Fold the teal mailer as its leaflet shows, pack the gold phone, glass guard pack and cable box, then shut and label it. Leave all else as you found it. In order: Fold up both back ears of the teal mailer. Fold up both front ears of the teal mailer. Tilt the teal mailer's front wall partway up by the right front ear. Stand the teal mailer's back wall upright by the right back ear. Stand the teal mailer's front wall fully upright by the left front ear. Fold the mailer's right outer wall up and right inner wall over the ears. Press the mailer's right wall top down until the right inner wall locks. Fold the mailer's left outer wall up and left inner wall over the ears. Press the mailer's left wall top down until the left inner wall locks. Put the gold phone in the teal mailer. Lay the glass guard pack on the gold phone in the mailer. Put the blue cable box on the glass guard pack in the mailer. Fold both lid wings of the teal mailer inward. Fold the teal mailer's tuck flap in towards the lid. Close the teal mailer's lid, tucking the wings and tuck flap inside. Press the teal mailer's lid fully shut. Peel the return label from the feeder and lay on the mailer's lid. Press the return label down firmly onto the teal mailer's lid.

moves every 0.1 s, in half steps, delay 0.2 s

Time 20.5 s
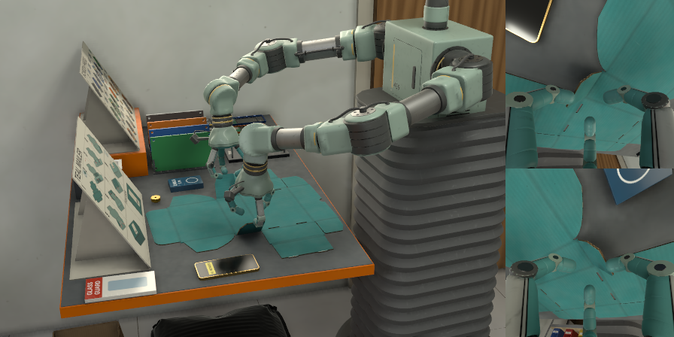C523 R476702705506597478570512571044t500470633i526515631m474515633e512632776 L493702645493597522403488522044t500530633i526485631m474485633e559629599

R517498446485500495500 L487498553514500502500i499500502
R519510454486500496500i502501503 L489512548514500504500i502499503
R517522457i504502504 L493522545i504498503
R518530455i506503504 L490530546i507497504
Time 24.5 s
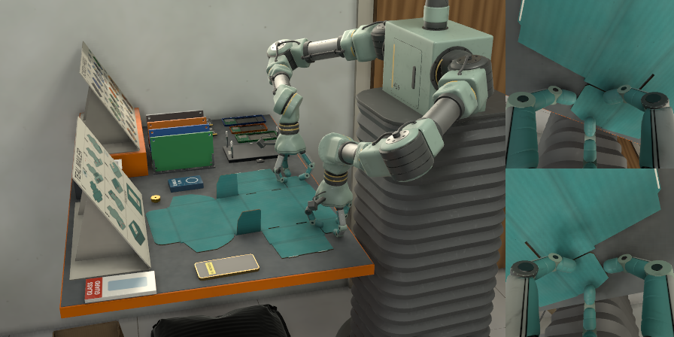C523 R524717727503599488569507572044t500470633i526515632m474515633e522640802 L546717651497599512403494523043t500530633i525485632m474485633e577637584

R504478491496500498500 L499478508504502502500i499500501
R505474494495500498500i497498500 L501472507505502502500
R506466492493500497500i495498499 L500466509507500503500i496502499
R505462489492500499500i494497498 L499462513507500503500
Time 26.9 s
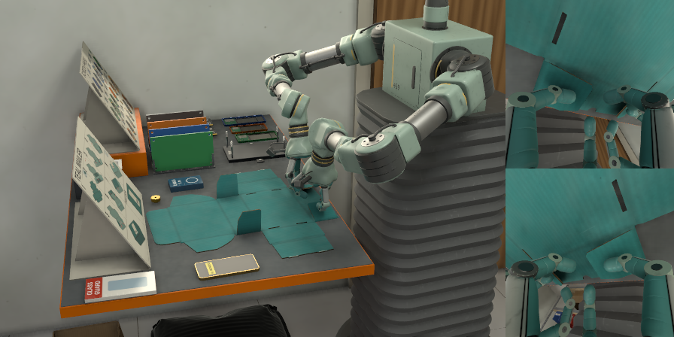C523 R532711698510594467570517569045t500470633i527515633m474515633e518647787 L537711680491594532404483521044t500530633i527485634m474485633e566643595

R496444518i500501500 L508444482
R492438532 L511436470i500500499
R495452531i499500500 L510452472i499500499
L507472484i499501499
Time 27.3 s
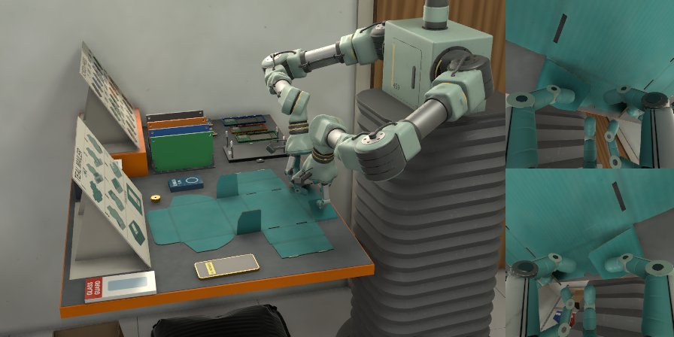C523 R531705700509594467570517569045t500470633i528516633m474515633e518644789 L538705678491594532404483521045t500530633i528484633m474485633e567640594

R501488507i499499500 Li499501500
Li499501500
hold
Li499500500
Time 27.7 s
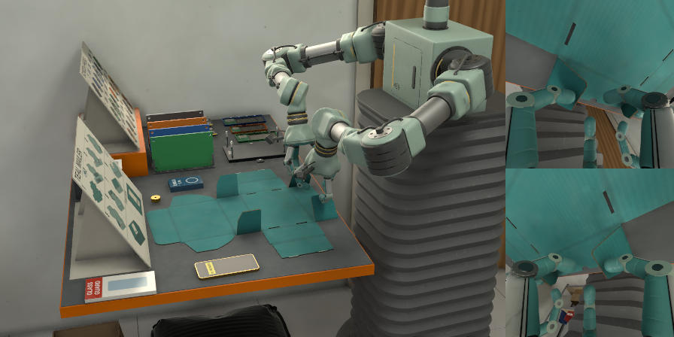C523 R531702703509594467570517569044t500470633i527516633m474515633e518642792 L539702676491594532404483521044t500530633i527485633m474485633e568638592

R500490511 L505490489
R493476530e505474528 L511476470
R483480554520500505500t500507500i495497500m505498500 L505468465499482493500
R472504571557500515500 L488468479497450483500e496480500
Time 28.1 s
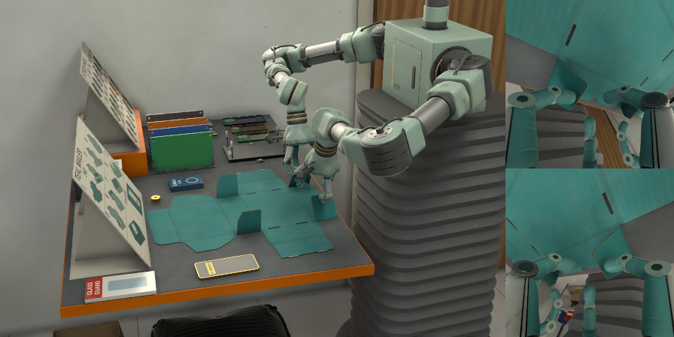C523 R531701703509594467570517569044t500470633i527515633m474515633e518641792 L539701675491594532404483521044t500530633i526485633m474485633e568637591

R470524566570500520500i495497500m505497500 L462480501493420473500e467492529
R477534542554500516500t500503500i495497500m504497500 L442498518491400467500e447506555
R487530520t500503500i495497500m504497500 L433514522489392466500e440518570
R496520509i495497500m505497500 L433526527488390468500e443526573
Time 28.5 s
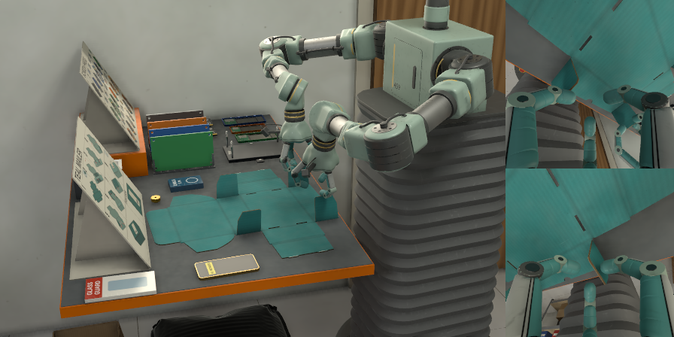C523 R526703715502600495569502572031t500477633i521512633m480512633e514631786 L534697672492596527401495486044t500530633i526485633m474485633e566635592

Rt500503500i495497500m505497500 L436530526486390472500
Rt500503500i495497500m505497500 L439534523486388476500
Rt500504500i495497500m505497500 L437534518485388480500
Rt500504499i495497499m505497499 L431532517484388482500
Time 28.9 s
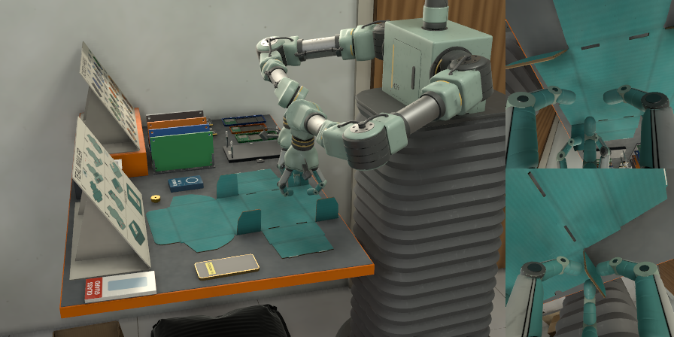C523 R525706716501600500569500572021t500480633i516509633m484509633e513632784 L525702675496598517423507437044t500530633i526485633m474485633e559638601

Rt500505499i495497499m505497499 L430534519482388486500
Rt500505500i495497500m505497500 L434540521483386490500
Rt500504500i495497500m504498500 L451546517485406493500
Rt500504500i500500499m505498500 L474550510491440496500
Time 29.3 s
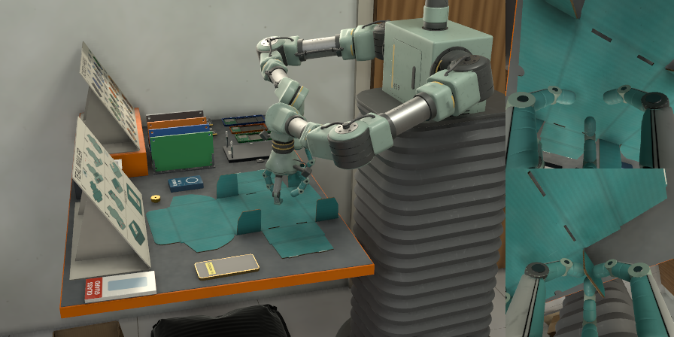C523 R525706716500600500569500572008t500486632i510506633m490505633e513632784 L512708678499600504484504401044t500530633i526485633m474485633e551644617

Rt500505500m506498499 L489548504
Rt500505500 L500546500
Rt500505500i499500499 L501536498499498502500
Rt500502498i496498497m505498497 L503522499
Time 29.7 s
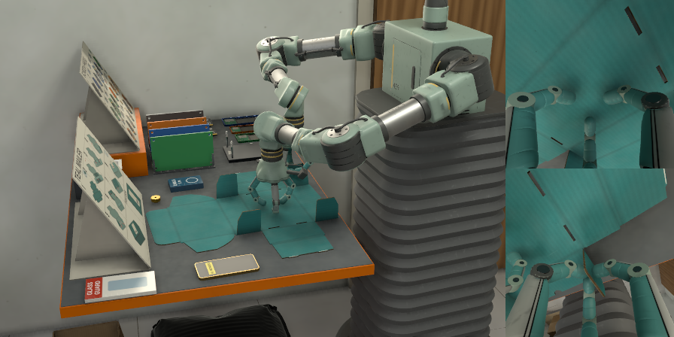C523 R525706716500600500569500572003t500491633i511506633m493503634e513632784 L508717680501600500510500401044t500530633i526485633m474485632e550649624

Rt500507494i488494491m511494490 Lm500499501
Rt500512490i482490485m517490483 L503520497
Rt500513489i480490483m519490481 Lm500499502
Rt500514489i480490483 Lt500500502
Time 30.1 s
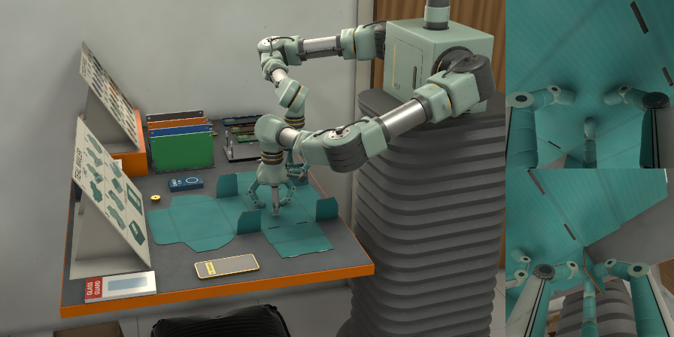C523 R525706716500600499569500572001t500492632i511505633m494502633e513632784 L508717680500600500511500401044t500530631i527485631m474486631e550650624

Rm519490482 Li499500503m499499503
hold
hold
R495496498505500489500 Lt500500502i499500503
R487494494509500475500 Lt500500503i499500504m499498504
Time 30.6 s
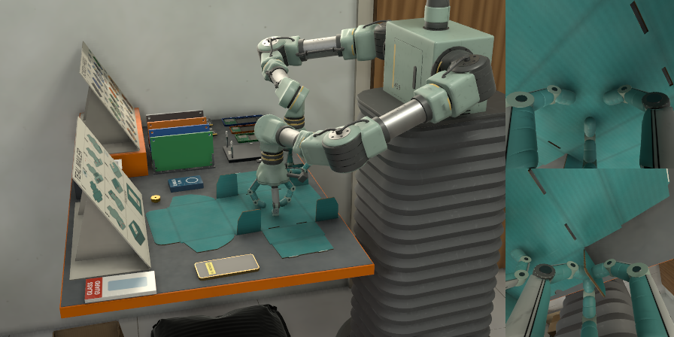C523 R525706716501600499569500572000t500493632i510505632m495502633e513632784 L508717680500600500511500401044t500530632i527485631m474486631e550650624

R479492493514500460500
R471494491516500450500 Li498499504
R466496489516500450500
R461500489514500454500
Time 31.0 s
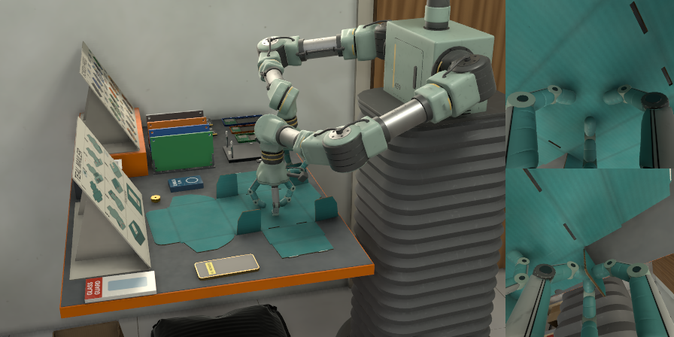C523 R524705715518598505568483572000t500493632i510506632m495502632e512632780 L508717680500600500511500401043t500530633i526485632m474486632e550649624

R459504488508500468500 Lm498497503
R457512489 Lt500501502
R457518489501500494500
R457524487t500512490 Li502500503
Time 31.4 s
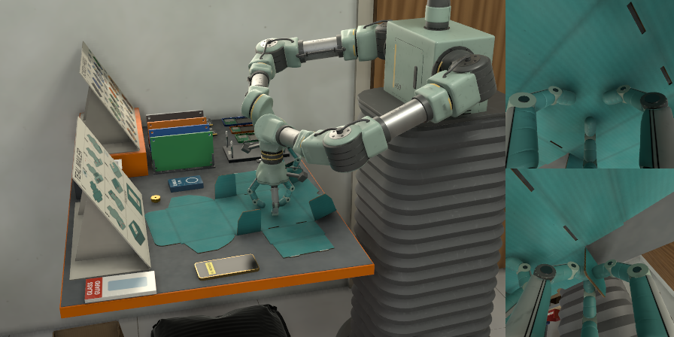C523 R519705714539591511562465570000t500494632i510507632m495503632e511631773 L507717680499600500511501401043t500529633i524484632m473485633e550649625

R457532487i482486484
R459538488 Lt500502502i503500503m500497502
R465544491 Lt500503502
R473544492 Li504501503m501496502
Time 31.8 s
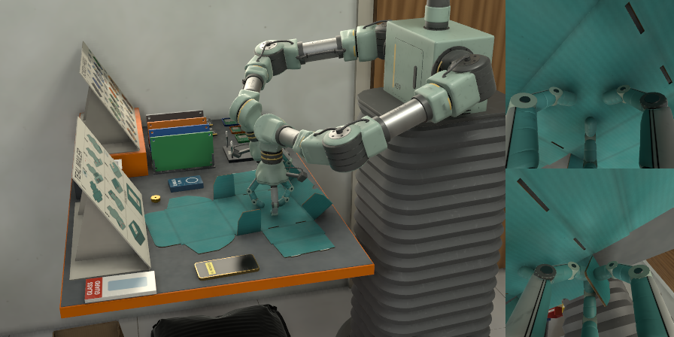C523 R513707712540591511561465571000t500494632i509509632m495503632e511632769 L507717680499600500511500401043t500529633i524484633m473486633e550649624

R485532495
R496514498 Lt500503502i505501503
R502502501t500508493i485491489m513493488
Rt500498498i495496496m501499496
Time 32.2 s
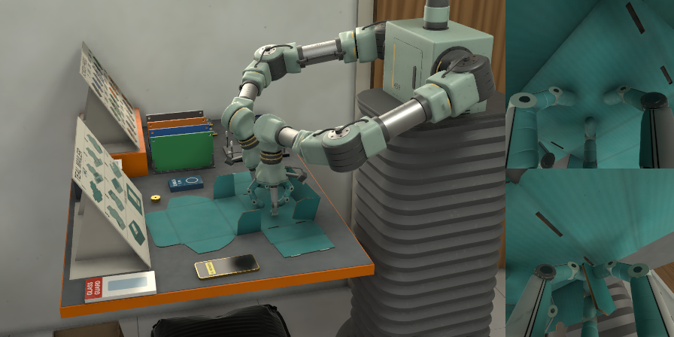C523 R508712711540591511562465570000t500494632i510507632m495503632e511635765 L507717680499600500511500401043t500529633i524485632m473486632e550649624

Rt500490501i503501500m492505500 Lt500504502i506501503
Rt500490501i505502501m491506501
R501502498t500492502i507502502
Ri504502502m495503501 Li507501504m501495503
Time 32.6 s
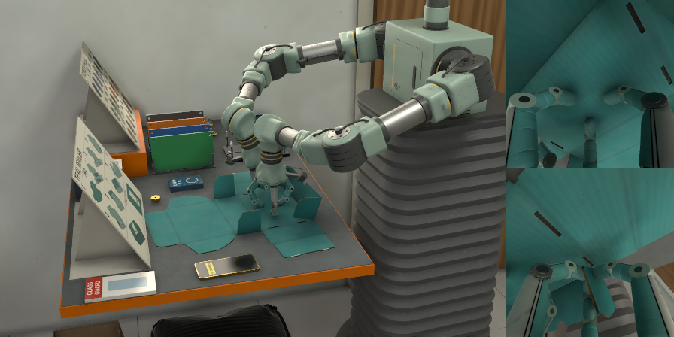C523 R509712711539591511562465570010t500486632i512507631m490506632e511635765 L507717680499600500511500401043t500529632i524485632m473486632e550649624

Rm498501500
R499494497t500497500i502501500m497502500
R482476496t500494500i504503500m495503500 Li508500504
R461452494502504501500
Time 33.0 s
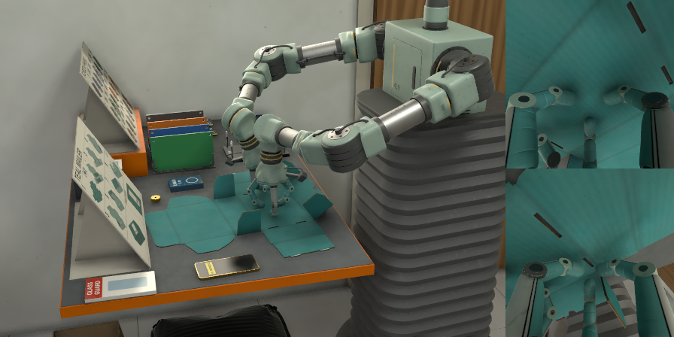C523 R508712711539591511562465570019t500483633i516509633m485508633e511635765 L507717680499600500512500401043t500530632i524485632m474485632e550649624

R454424495513534510500i503502500
R452406498523568521500 Li509500504
R436424500531598529500 Lt500504503
R409454498532612532500
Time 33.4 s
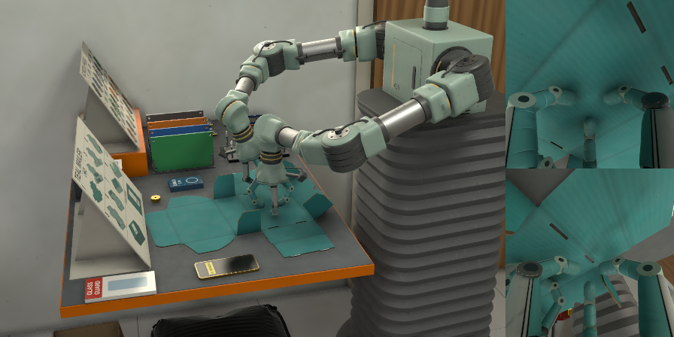C523 R503705710538592511569464563029t500477632i519512633m481511633e510631764 L507717680499600500512500401043t500530632i525485632m475485632e550649624

R386482486530616531500 Li509500505
R380492470526612529500
R411496469519584522500 Lm499495504
hold
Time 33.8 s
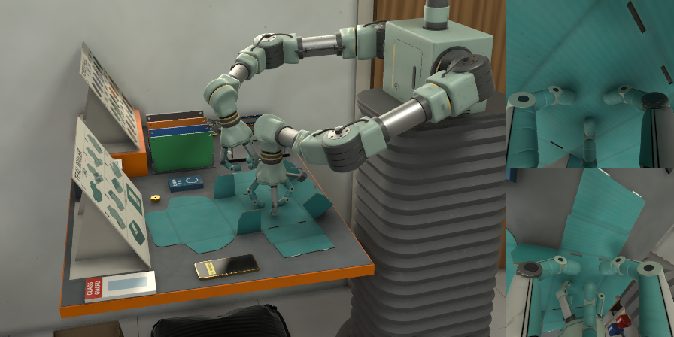C523 R485697708525596507597475497030t500477633i520512633m480511633e509625761 L507717680499600500512500401043t500530632i525485632m475485632e550649624

Li509499505m498495504
R496498498
Lt500504503i510499505
R501498498500500500500 Lm497495503
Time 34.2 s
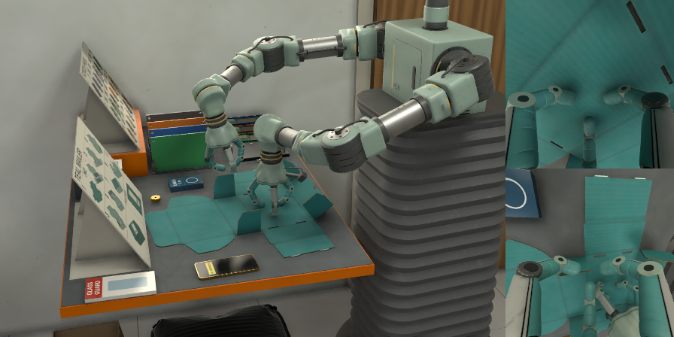C523 R479697706522597506595480476030t500477633i520512633m480511633e510625756 L507717680499600500511500401043t500530632i526485632m475485632e550649624

hold
hold
R495518496500496500500t500502500i498498499m502499499 Lm496495503
R489536491500494500500t500506498i493495496m507496496
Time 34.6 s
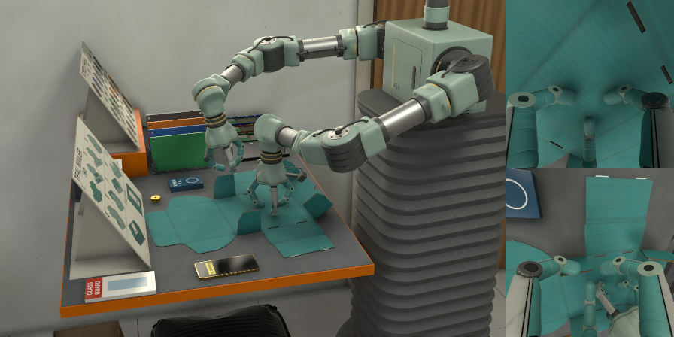C523 R478697706522597506595480476030t500477633i520512633m480511633e510625756 L507717680499600500511500401043t500530632i526485632m475485632e550649624

R490550489500494500500t500505500i496497500m504498500
R496546489t500504500i497498501m503498501
R501532492t500503501i498499502m502499502 Li510498505m495495503
Rt500503501i496498501m503498501 Lm495495504
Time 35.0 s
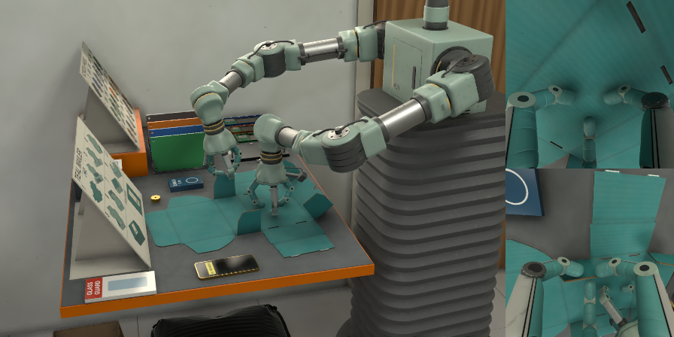C523 R477703704522597507596480479019t500482632i515508632m485509632e510629751 L507717680499600500511500401043t500530632i526485632m475485632e550649624

R503504499t500504500i496498500m504498500 Li510498506
Rt500504500i495498500m504498500
Rt500505500i495497500m504497500 Li511498506m494495504
Rt500504500i495497500m504497500
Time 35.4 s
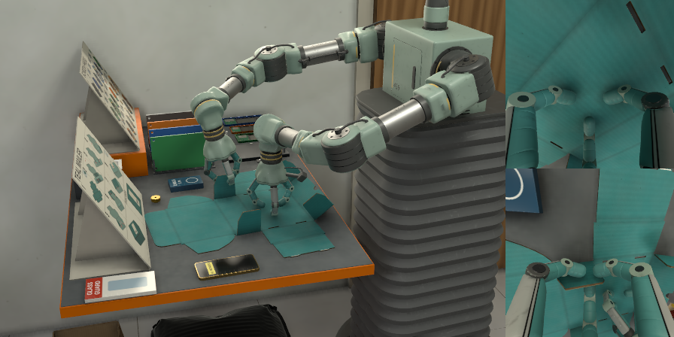C523 R477706704522597507596480479012t500486633i512507633m488507633e510631750 L507717680499600500511500401043t500530632i526485632m475485632e550649624

Rt500505500i495497500m501500500
Rt500500499i494497499m500500499
Rt500505496i492496493m508495494
Rt500509492i487493487m516491487 Li511497506m493496504
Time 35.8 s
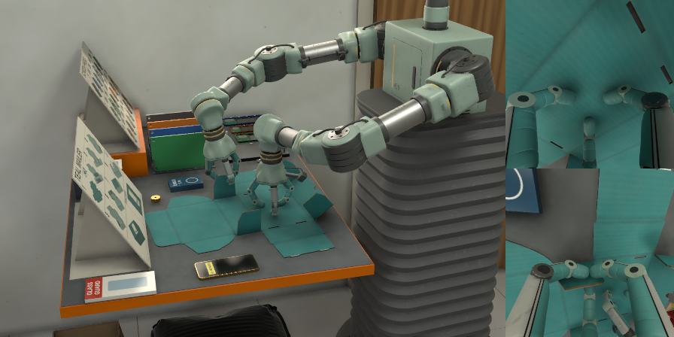C523 R477706704521597507596480479004t500491633i508504634m490506633e510631750 L507717680499600500511500401043t500530632i526485632m475485632e550649624

Rt500513490i483491482m520489483
R502496501501500503500
R508496501498500514500t500513491m520489483
R515494500492500527500i483492484
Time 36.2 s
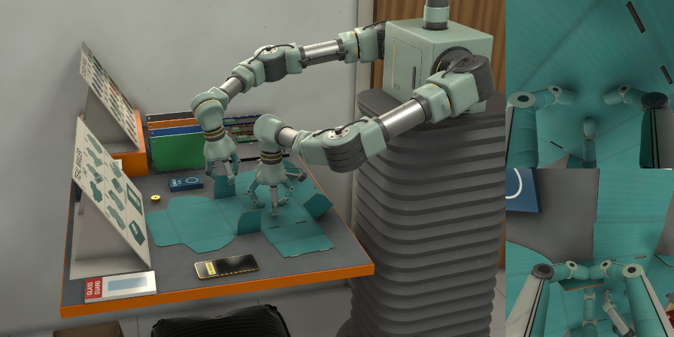C523 R477706704521597507596480479001t500492631i506502632m490505632e510631751 L507717680499600500511500401043t500530632i526485632m475485632e550649624

R524492504488500541500 Lm492496504
R532494508484500550500 Li512497506
R537496510483500547500
R540498509484500541500 Lm492496504
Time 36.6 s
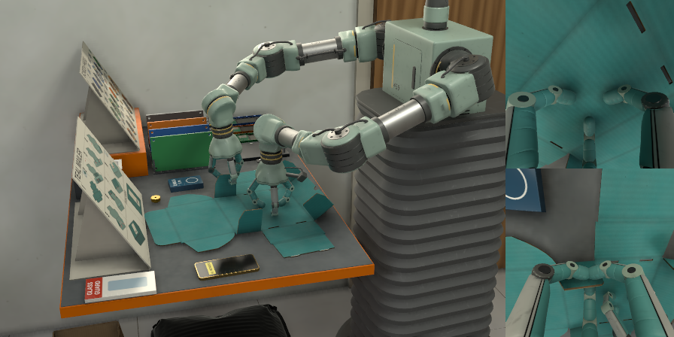C523 R479705704502600502598498480000t500492631i505502632m490506633e510630763 L507717680500600500511500401044t500530633i526486632m475485632e550649624

R542504508490500526500
R544510509 Lt500504503i511496506m492497504
R543516511 Li509494506
R543524513500498500500 Lt500503503i508494506m492498504
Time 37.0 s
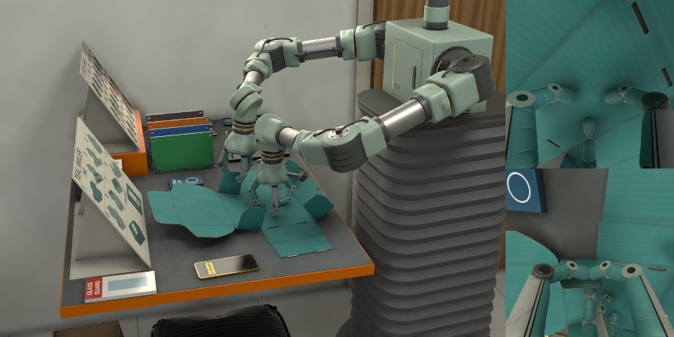C523 R484705706483598495597515479000t500492631i505501632m490505633e511631774 L508717680500600500511500401046t500531633i529487632m474484632e550649624

R544534513 Li507494506
R544542513 Li506494506
R542552514t500512491 Lt500502503i505494506m493499504
R534556513 Li505493506
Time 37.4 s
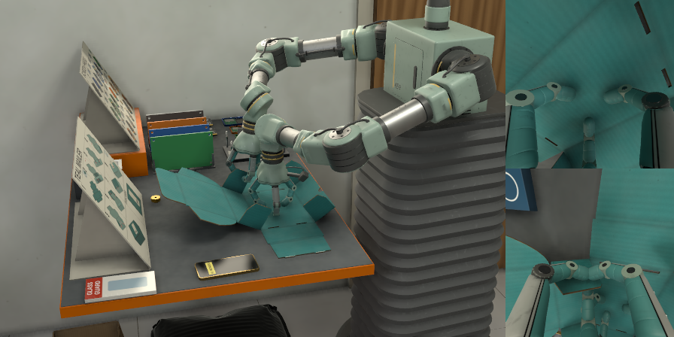C523 R489707707482598494596516479001t500492631i505501631m488503632e512633778 L508717680500600501511501401047t500531633i530488633m473483633e550649624

R525554509 Li504493506m494500504
R513548506 L502522496t500504502i505492505m492499503
R505536502 L502506496t500505502i505491505
L508484497502498501500t500495501i498495503m499501502
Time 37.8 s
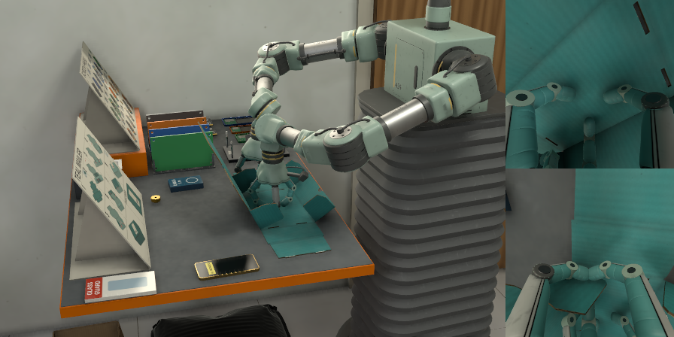C523 R494713709483598494597515479000t500493630i505502631m489504632e513637779 L508717680500600501511501401047t500530634i530487633m472484633e550649624

L540450494514486504500t500497499i495498500m503502500
L575416494531472509500i496501498m505502498
L595388488555452514500t500493499
R506504501 L595378479577438515500t500493500i498502499m502501499
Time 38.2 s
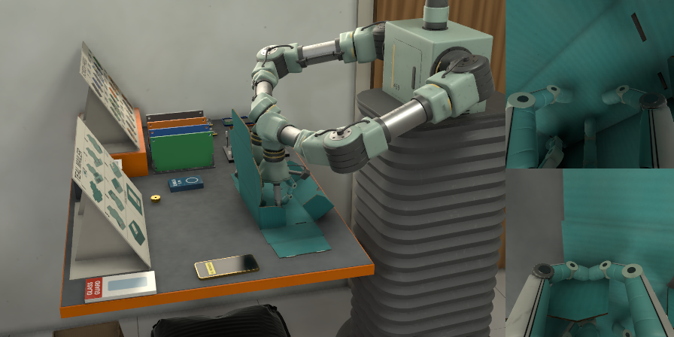C523 R494716709483598494597515480000t500493631i505502631m489504632e513638779 L512711680498600507517507402043t500528633i526484634m473485634e553649617

L577386466593428509500t500493500i495503500m505503500
L561402457602426502500t500495500
L557432451604432494500i495503500m505503500e706612417
L560458450604440488500i495503500m505503500e716608444
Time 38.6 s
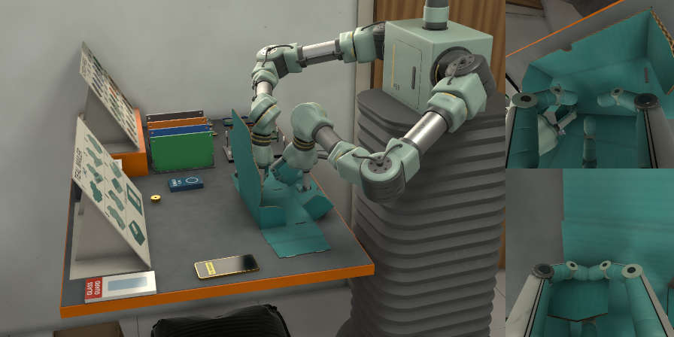C523 R494716709483598494597516480000t500492631i505502631m489504633e513638779 L524695678484590542544544422033t500521633i523487633m477487633e569657600

L558486454608448480500t500498500i495503500m505503500
L549510459613456474500t500497500i495503500m505503500
L533518466594466476500t500497499i495503499m505503499
L515514476t500496499i495503499m505503499
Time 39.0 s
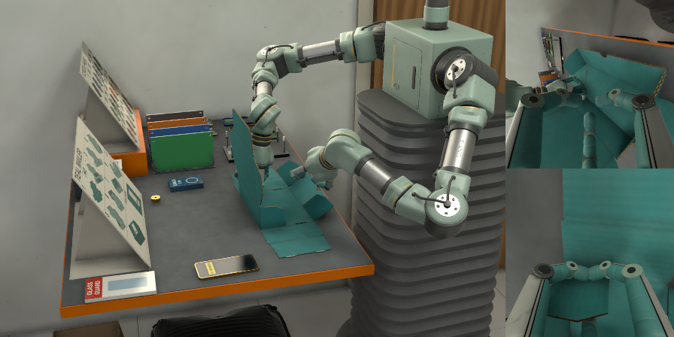C523 R494716709483598494597516479000t500492631i505501631m489504633e513638779 L533687672470555578567571476022t500517633i517490633m483490633e602675589

L505504489527488494500t500496500i495503500m505503500
L501500498t500496500m504502500
Lt500496500i496503500m504502500
L501500503500500500500t500495500i495503500m504502500
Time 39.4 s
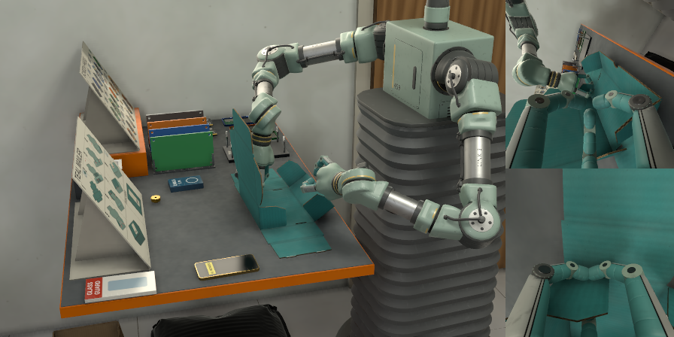C523 R494716709483598494597516479000t500492631i505502631m489504633e513638779 L536689668463530588573568508009t500512633i511493633m489494633e622686594

Lt500495500m504502500
Lt500495500i495503500m504503500
L498508495500506500500m504503500
L495518487500512500500t500497498i496502497m503502498
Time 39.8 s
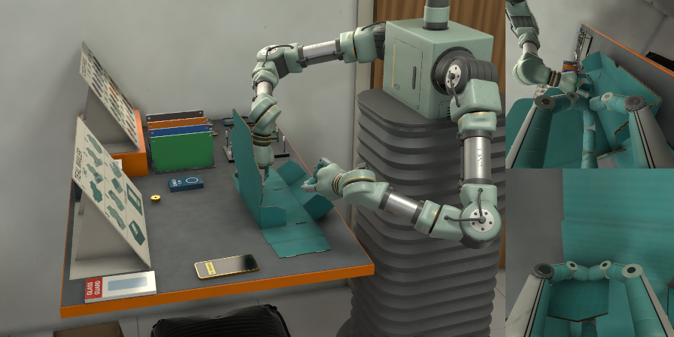C523 R494716709483598494597516479000t500492631i505502631m489504633e513638779 L536689668463530588573567508001t500508633i507496633m492495633e623686594

L488520483501512498500t500496497i495503496m504503497
L480512487501508494500
L469504491503504488500
L458500490503502484500
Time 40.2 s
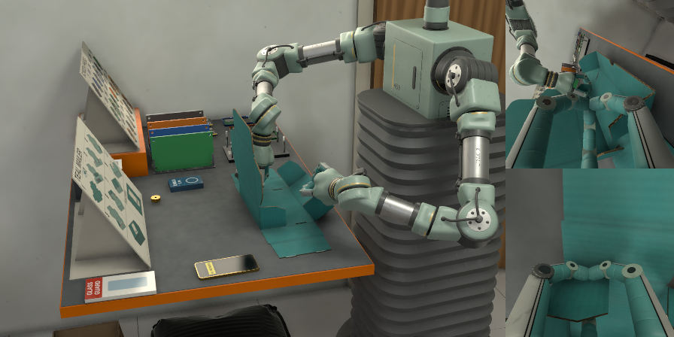C523 R494716709483598494597516479000t500492631i505502631m489504633e513638779 L534692666468530590574567504000t500507634i507496634m493496634e620685593

L452500489504500482500
L448502488504500482500
L447508487505500485500
L447512487503500488500
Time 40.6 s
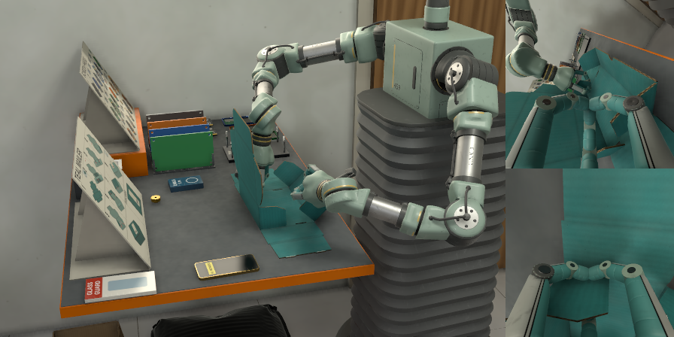C523 R494716709483598494597516479000t500492631i505501631m489504633e513638779 L527692664472531591581559505000t500507633i506496634m493496634e611684594

L450520489504500486500
L454526490505498485500
L465532491504498486500
L479534497502500490500
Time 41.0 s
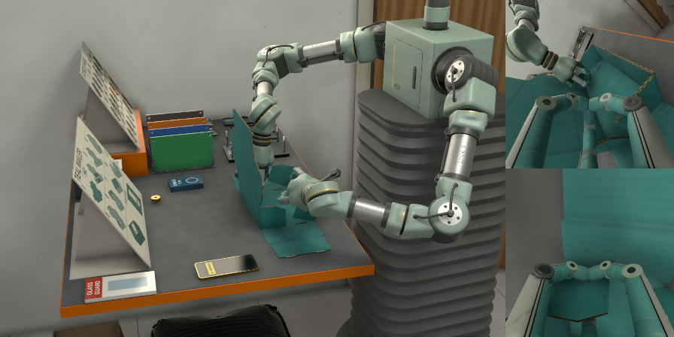C523 R494716709483598494597516479000t500492631i505502631m489504633e513638779 L520693662475531592585552506000t500506633i506496634m493496634e605682595

R514498504501506498500 L492532499t500498498m504503497
R524490506501512498500 Lt500499498i496503496
R527488508501512498500t500509493i487494488m518492486 Lt500496496i491506493m508506493
R518488504500508500500t500501498i497500496m508497494 Lt500490492i484510486m513510487
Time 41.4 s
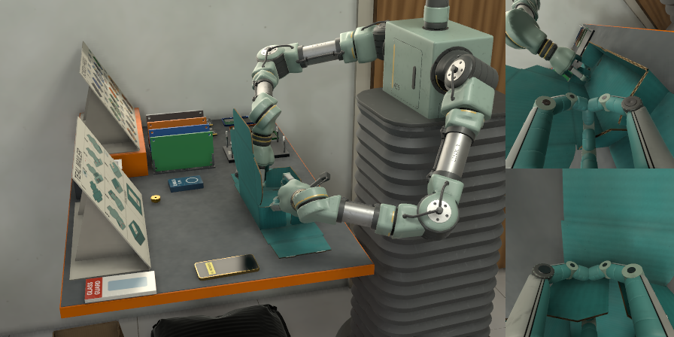C523 R494716709483598495596515478000t500492631i505501631m489504633e513638779 L515696661477531592588547506000t500504633i507495634m494494633e599681596

Rt500493501i507506500m498503499 Lt500487488i479513480m518513481
Rt500491502i509507501m496504500 Lt500487489
Rm495505501
Ri505503502
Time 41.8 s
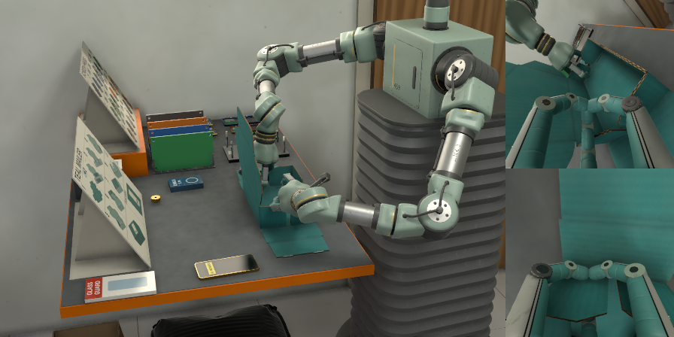C523 R497714710483598496595515473009t500487631i510505631m488506632e513638780 L515696661476532592588548506000t500503632i506495633m496494633e599681596

Rm499501500
Rt500499500m499500500
R503482503501500498500t500494500i506503500m495503500
R508460506501500494500
